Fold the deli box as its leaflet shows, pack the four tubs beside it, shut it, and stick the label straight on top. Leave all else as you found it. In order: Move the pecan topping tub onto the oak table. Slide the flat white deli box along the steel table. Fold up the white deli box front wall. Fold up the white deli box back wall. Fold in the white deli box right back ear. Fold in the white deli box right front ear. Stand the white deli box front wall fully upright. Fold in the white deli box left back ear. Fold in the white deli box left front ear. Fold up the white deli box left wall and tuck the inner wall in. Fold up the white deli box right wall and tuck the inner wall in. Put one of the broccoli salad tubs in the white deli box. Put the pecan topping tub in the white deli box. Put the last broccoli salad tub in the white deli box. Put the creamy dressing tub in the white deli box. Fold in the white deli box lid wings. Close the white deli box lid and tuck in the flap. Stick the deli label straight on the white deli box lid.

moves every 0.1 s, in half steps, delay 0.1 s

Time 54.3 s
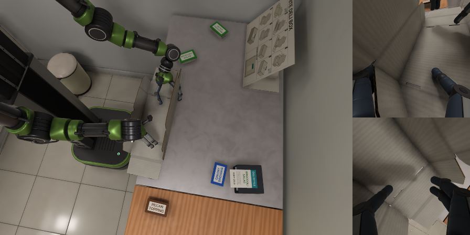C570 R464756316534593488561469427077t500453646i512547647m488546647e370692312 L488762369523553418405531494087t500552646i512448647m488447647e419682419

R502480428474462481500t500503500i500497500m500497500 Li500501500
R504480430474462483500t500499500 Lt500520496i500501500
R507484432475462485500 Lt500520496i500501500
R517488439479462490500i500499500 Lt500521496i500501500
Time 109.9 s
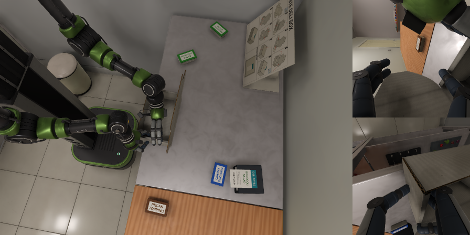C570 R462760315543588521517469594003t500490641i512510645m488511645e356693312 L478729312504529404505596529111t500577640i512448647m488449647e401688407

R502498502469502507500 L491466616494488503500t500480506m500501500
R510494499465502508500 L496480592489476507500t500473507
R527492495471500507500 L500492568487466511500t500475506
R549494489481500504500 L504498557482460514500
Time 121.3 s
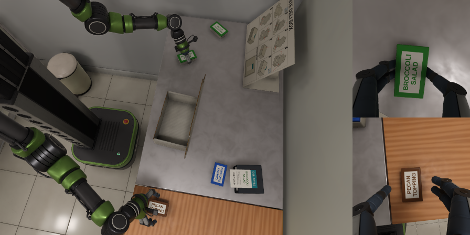C570 R473749240539591491479499402084t500449645i512550647m488550647e386686287 L512765435521597508535500407048t500532645i512467646m488467646e413685430

R498498502500502498500
R498498502
hold
hold
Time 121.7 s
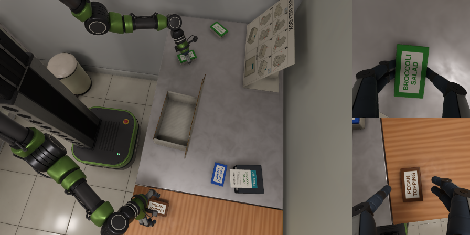C570 R473749240540591491478500403084t500449645i512550647m488550647e385686287 L512765435521597508535500407048t500532645i512467646m488467646e413685430

hold
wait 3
L498476498
L497456490500502500500
L493442457500510500500
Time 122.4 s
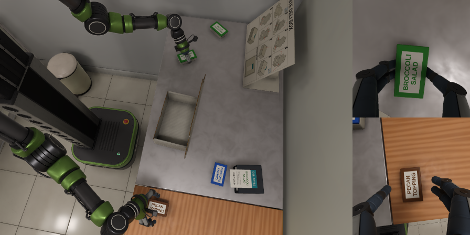C570 R473749240540591491478500403084t500449645i512550647m488550647e385686287 L512762435521597508535500406048t500532645i512467646m488467646e412685429

L488442422500518500500
L483444396500524500500
L481446383500526500500
L481446377500528500500
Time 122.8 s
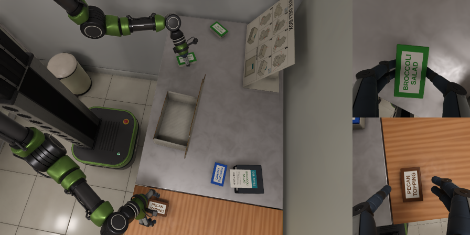C570 R473749240540591491478500403084t500449645i512550647m488550647e385686287 L510753420522597506524501403048t500532645i512467646m488467646e408687425

L479448377500528500500
R498498502 L481448377498528500500
L479448377498528500500
L480452375498528500500
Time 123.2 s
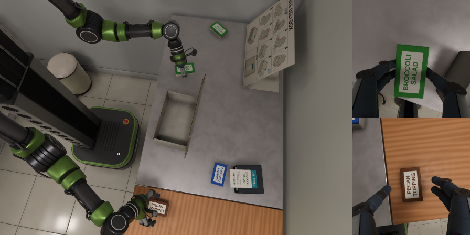C570 R473749240540591491478500403084t500449645i512550647m488550647e385686287 L507745399523597502508501400048t500532645i512467646m488467646e406688420

L478456375500528500500
L476464373500528502500
L476470373500526502500
L476480371498526500500
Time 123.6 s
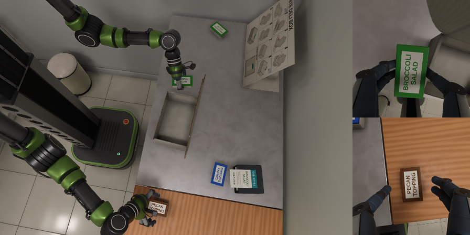C570 R473749240540591491478500403084t500449645i512550647m488550647e385686287 L503738378522597499492501400048t500532645i512467646m488467646e408687414

L474488370498526500500
L472492370498526500500
L473494376498524500500
L480498411498516500500
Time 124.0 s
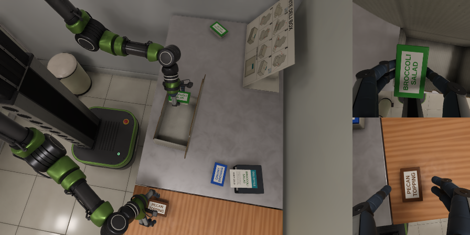C570 R473749240540591491478500403084t500449645i512550647m488550647e385686287 L499737356522598496478501402048t500532645i512467646m488467646e410685407

hold
hold
hold
hold
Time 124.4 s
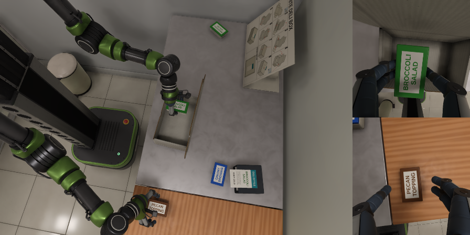C570 R473749240540591491478500403084t500449645i512550647m488550647e385686287 L498737349522597495475500403048t500532645i512467646m488467646e411684405

L498498502
hold
L498504500
L502534500
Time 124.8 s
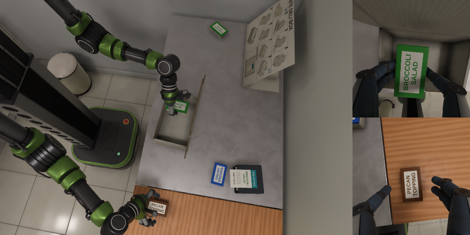C570 R473749240540591491478500403084t500449645i512550647m488550647e385686287 L498737349522597494475500403048t500532645i512467646m488467646e411684405

L508570501
L512592501
L512598501
L510592503
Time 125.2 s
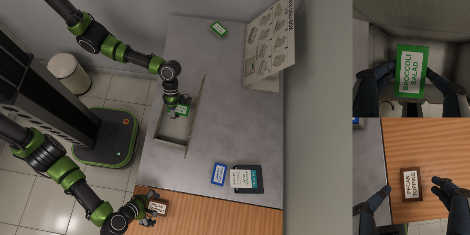C570 R473749240540591491478500403084t500449645i512550647m488550647e385686287 L500751349521598494475500403048t500532645i512467646m488467646e414683404

L508582501
L506562503
L502542502t500492499i500508499m500507499
L500522504t500497500i500503500m500502500
